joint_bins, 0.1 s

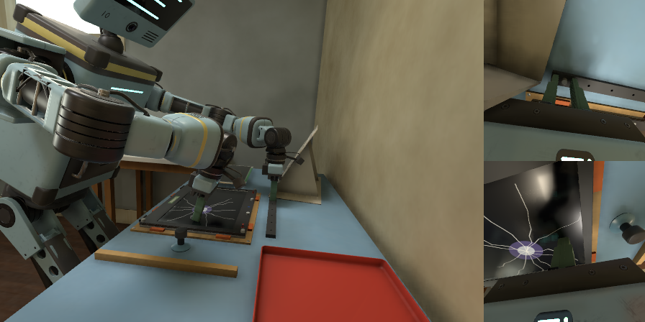R joints 101 32 -93 100 89 -87 68, 426 -127 24, -26 0 -97, 1 -100 0, 0. L joints 99 15 -81 57 74 -84 42, 625 129 17, 0 0 -100, 1 -100 0, 24. Torso joints 409. Base. Camera 625 -767 311, -13 97 -19, 99 14 5

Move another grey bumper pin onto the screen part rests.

128 128 128 128 128 128 128 1 130 129 129 131 129 125 129 55 128 128 128 128
